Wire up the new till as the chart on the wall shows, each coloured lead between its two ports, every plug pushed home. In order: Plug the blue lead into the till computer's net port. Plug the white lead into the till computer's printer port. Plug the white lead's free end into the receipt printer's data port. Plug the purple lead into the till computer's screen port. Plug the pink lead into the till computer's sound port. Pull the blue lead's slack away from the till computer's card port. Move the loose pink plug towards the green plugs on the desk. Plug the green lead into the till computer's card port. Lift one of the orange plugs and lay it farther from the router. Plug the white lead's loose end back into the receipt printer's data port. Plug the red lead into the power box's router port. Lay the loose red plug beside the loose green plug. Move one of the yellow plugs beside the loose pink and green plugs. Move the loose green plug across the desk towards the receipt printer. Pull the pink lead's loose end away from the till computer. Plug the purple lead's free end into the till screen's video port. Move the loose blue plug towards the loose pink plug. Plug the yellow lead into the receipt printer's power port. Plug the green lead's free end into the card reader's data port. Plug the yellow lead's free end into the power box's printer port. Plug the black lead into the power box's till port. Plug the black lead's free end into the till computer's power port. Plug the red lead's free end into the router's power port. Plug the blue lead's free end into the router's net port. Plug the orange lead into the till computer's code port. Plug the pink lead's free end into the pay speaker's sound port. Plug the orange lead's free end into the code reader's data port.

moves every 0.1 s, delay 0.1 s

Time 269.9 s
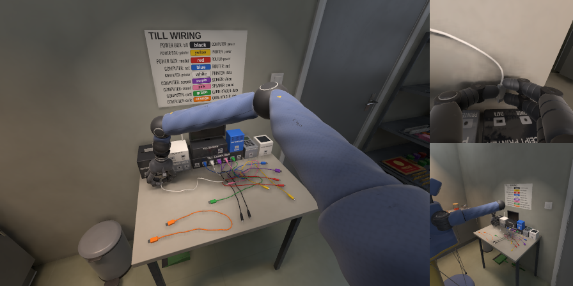C533 R428669416482598505409485462006t500484658i515511662m485515662e542549387 E483532

R501505496
R500502498
R500500498500500499500
hold
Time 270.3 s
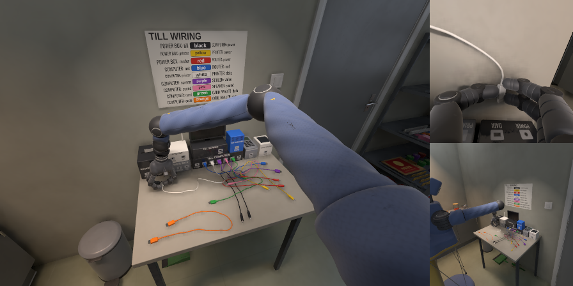C533 R428672415485599499410486459006t500484658i515511662m485515662e540550387 E483532

hold
hold
Rt500507497i500492496m500493496
Rt500501500i500499500m500499500
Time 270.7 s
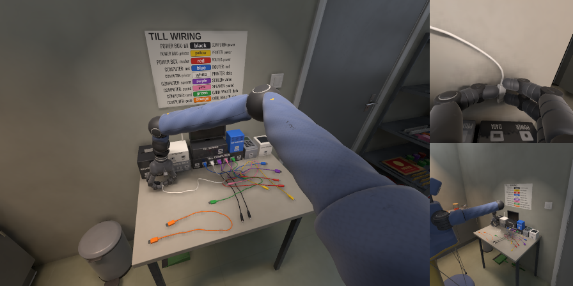C533 R428672415485599499410486459006t500484658i515511662m485515662e539550387 E483532

Rt500498500i500502500m500502500
Rt500497500i500503500m500503500
Rt500496500i500505500m500505500
Rt500492501i500511499m500507499
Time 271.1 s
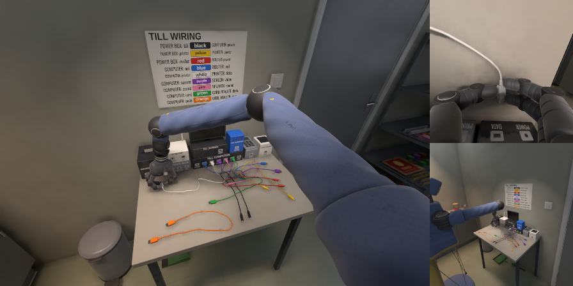C533 R428672415485599499410486459012t500481658i515513662m485518662e539550387 E483532

Rt500494500
Ri500506498m500502498
Rt500501500
Rt500501500i500500499
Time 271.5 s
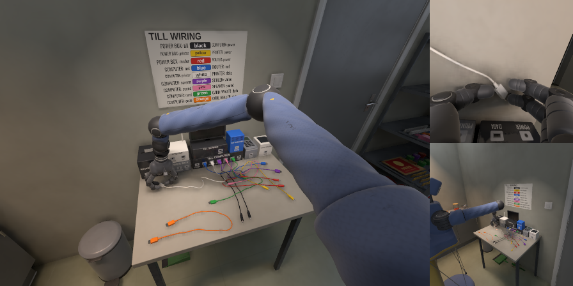C533 R428672415485599499410486459024t500476658i515522660m485522660e539550387 E483532

hold
hold
R500497499
R500495499
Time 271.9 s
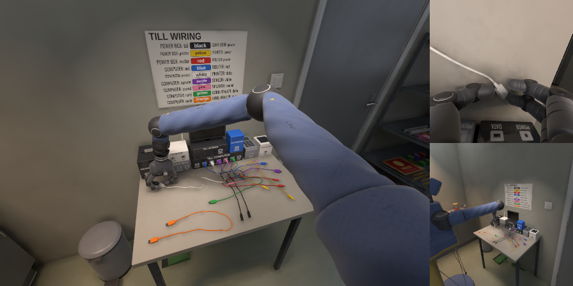C533 R428672415485599499410486459023t500477658i515522660m485522660e539550387 E483532

R499490499
R499486499502500499500
R499481500505500497500
R498479500508500495500
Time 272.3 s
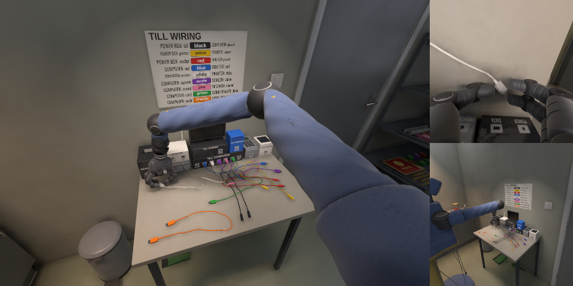C533 R428667415487599502410489459023t500477658i515522660m485522660e539546386 E483532

R498480500509500494500
R498486498508500495500
R499492499505500496500e487490497
R500497500502500498500
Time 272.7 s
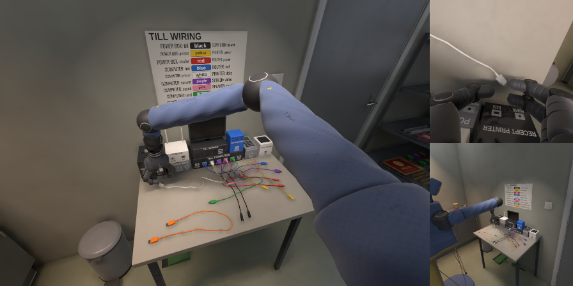C533 R428661416493599512409499458023t500477658i515522660m485522660e534540385 E483532

hold
hold
hold
hold
hold
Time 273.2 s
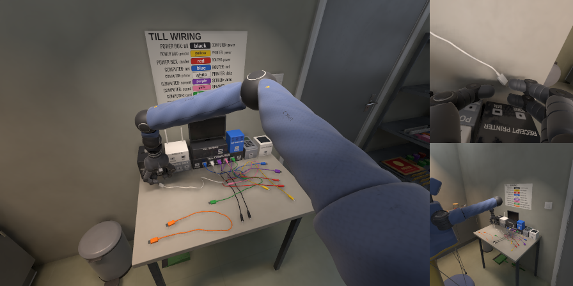C533 R428661416494599513409500458023t500477658i515522660m485522660e533539385 E483532

R499501497500489500500
R500505495499476499500t500503499i500497499m500498499
R500508494498465499500t500503500i500496500m500497500e499496499
R500509494498460499500t500502499i500498499m500498499
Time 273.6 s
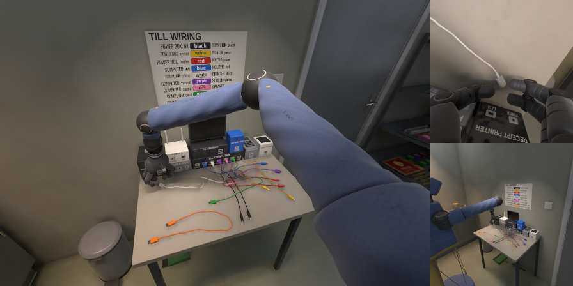C533 R428663414492599509426500432019t500479658i515520660m485521660e533538385 E483532

R500509495499466499500t500505498i500495498m500495498
R500509495499476499500t500499500i500499500m500499500
R499509497500487500500t500504499i500496499m500496499
R500508499t500501502i500500502m500499502
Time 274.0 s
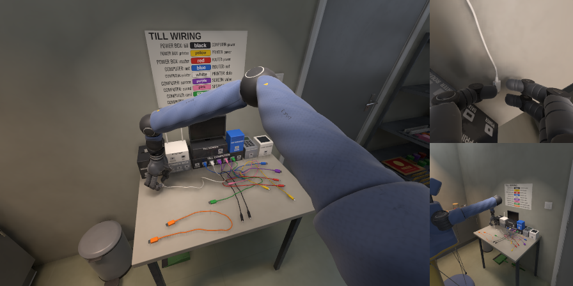C533 R428667413491599505456500410014t500481657i515517659m485518659e532537385 E483532

R501507499t500503499i500497499m500498499
R500505499500500500500t500500501i500501501m500500501
R500504501
R500503502i500501501
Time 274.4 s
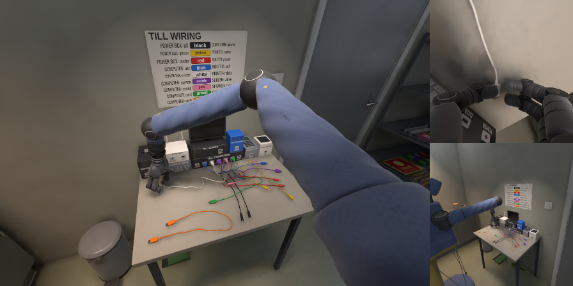C533 R428670413491599505457500410011t500483657i515516660m485517659e532539385 E483532

R501504502t500499502
R501503503t500499501
R501501503
R501500503
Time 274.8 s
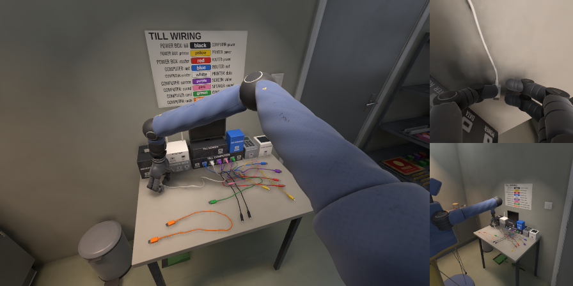C533 R429672415491599505457500410011t500483658i515517660m485517660e533540385 E483532

R502500503
R502500503
R502501503
R501501503
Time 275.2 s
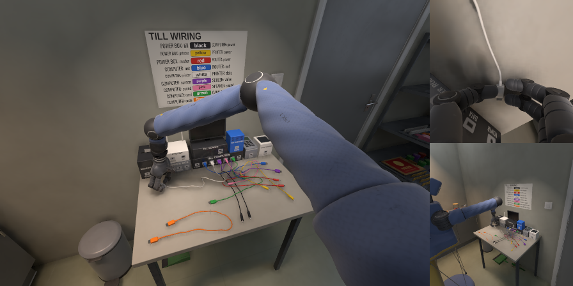C533 R430672416490599505457500410011t500483657i515517660m485517660e533540385 E483532

R501502502t500498502
R500502501t500497503
hold
hold
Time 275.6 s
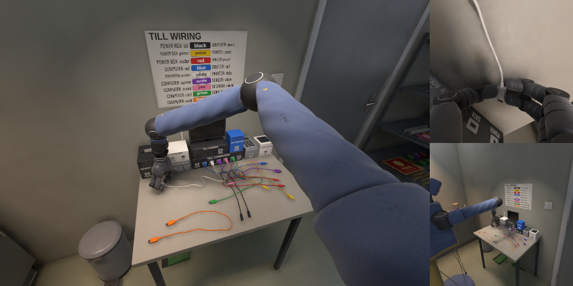C533 R430672418491599505457500410012t500482658i515517660m485517660e533541385 E483532

Rt500498502
Rt500501499
hold
hold
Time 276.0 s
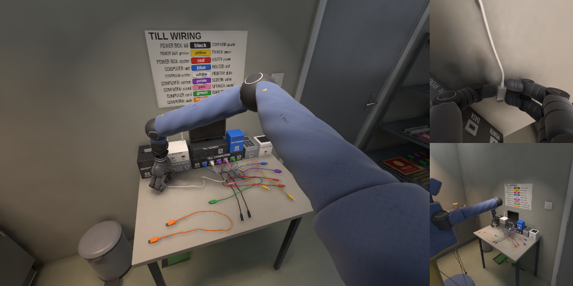C533 R430673417491599505457500410013t500481659i515517660m485517660e533541385 E483532

hold
hold
hold
R500499498504501498500
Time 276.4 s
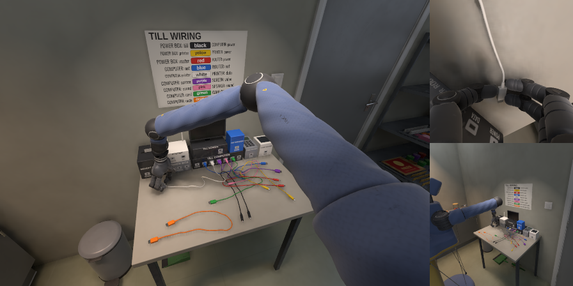C533 R430673417490599505457500410013t500482659i515517660m485517660e533541385 E483532

R501499497508502496500
R500498496510502495500e483491496
R500498496509502495500
R499498497506501497500
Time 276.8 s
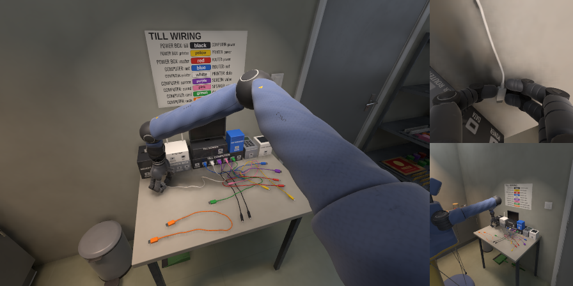C533 R431673417497599517455513412013t500482659i515517660m485517660e528537384 E483532

hold
hold
Rt500504500i500496500m500496500
Rt500505500i500495500m500495500
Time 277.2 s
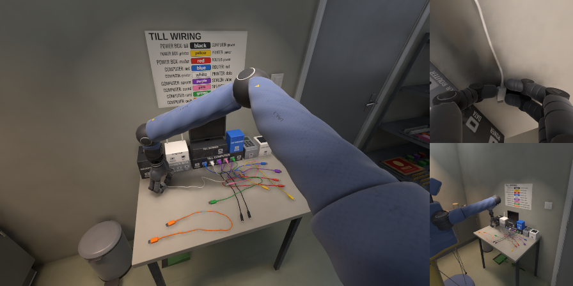C533 R431673417498598519455515412011t500482659i515516660m485516660e527537384 E483532

Rt500500499i500495500m500500501
R500499499t500499500i500495500m500501500
Rt500501499i500499499m500498499
Rt500504498i500498498m500496498
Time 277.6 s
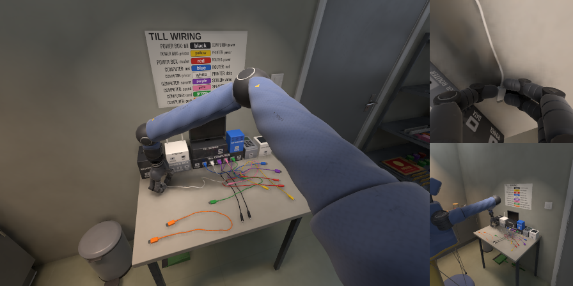C533 R431673417498598519455515412009t500482659i515511661m485516660e527537384 E483532

hold
hold
Rt500504499
hold
Rt500505498i500497499m500496498
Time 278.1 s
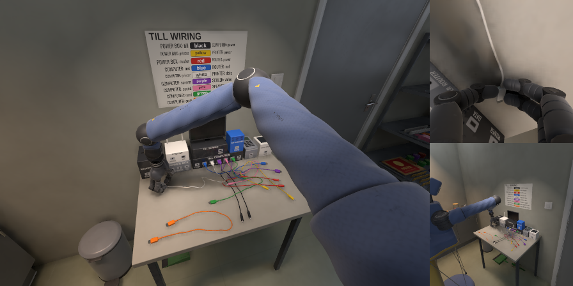C533 R431673417498598519455515412007t500484658i515512660m485515660e527537384 E483532

hold
hold
hold
hold
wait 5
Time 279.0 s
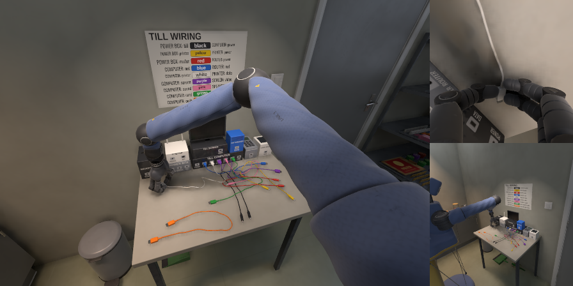C533 R431673417498598518455515412007t500484658i515512660m485515660e527537384 E483532

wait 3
R499495499
R499491499499501500500t500508496i500494497m500492497
R498487500496506502500t500511493i500492495m500489494
R497485501493513506500t500511494i500491495
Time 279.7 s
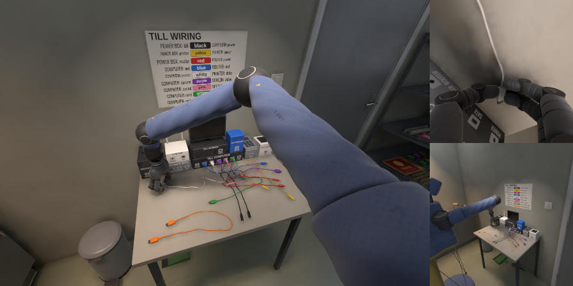C533 R431670417497599516452513413006t500485658i515512660m485516661e528536384 E483532

R495487502487523513500t500511494m500488494
R494492504483532519500
R494495505483536523500e560542509
R493496505486535524500
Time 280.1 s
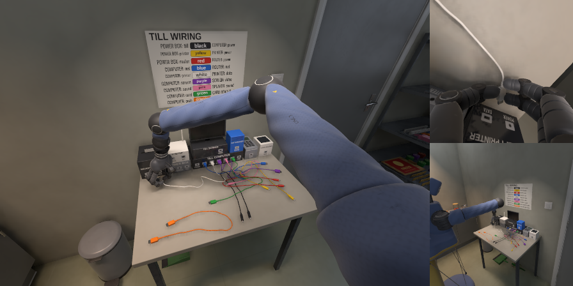C533 R428666418476597501421482441006t500486658i515512660m485516661e547547387 E483532

R493497506490528520500
R493500508495519515500
R493501507498509508500
R496501504
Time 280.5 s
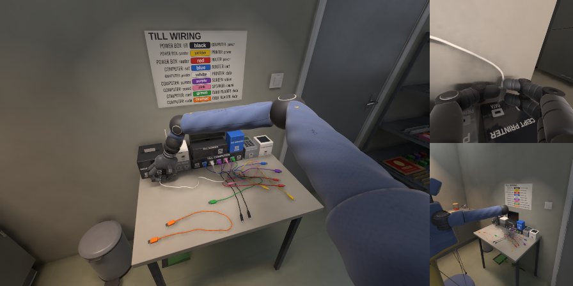C533 R424666421457590502414460468006t500486658i515512660m485516662e561559387 E483532

R498500502
hold
R500498499500501501500
hold
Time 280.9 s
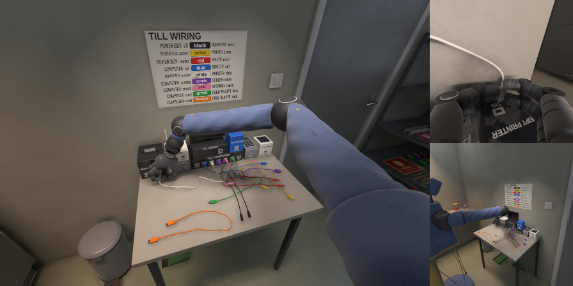C533 R424667422456590502414459469006t500486658i515512660m485516662e562560387 E483532

hold
R499499499
hold
hold
R498499502499500503500
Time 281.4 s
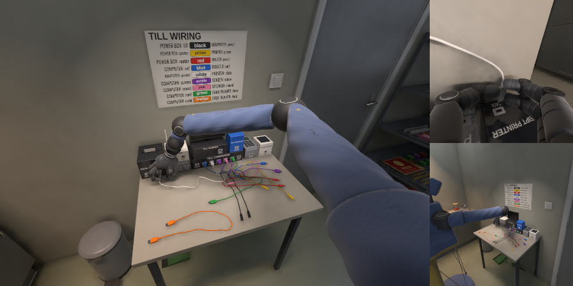C533 R424667422456590503414459469006t500486658i515512660m485516662e562560387 E483532

R497499505498500506500
R497501509496501509500
R496500511495501510500
R497500510497500508500
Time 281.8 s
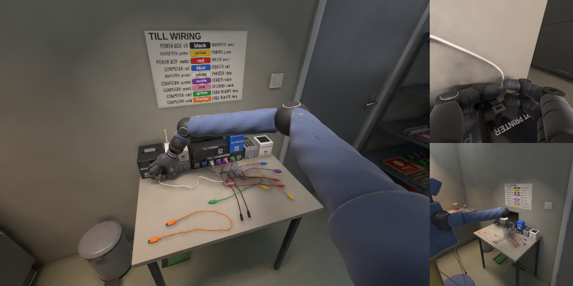C533 R423667426446584498419448472006t500486658i515512660m485516662e567566386 E483532

R497499508499500504500e500505500
R497498505e497502500
R497498502e498502499
R499498501e497503501
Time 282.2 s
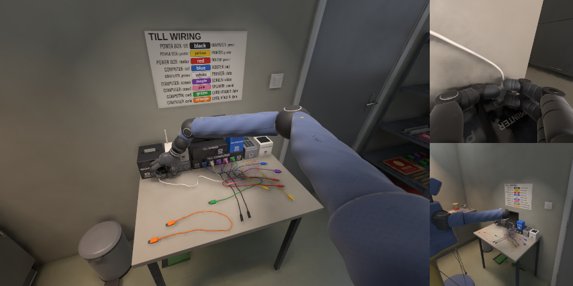C533 R422667429443582497421445473006t500486658i515512661m485516662e567568386 E483532

Re497501501
hold
hold
R498497502
R498497505
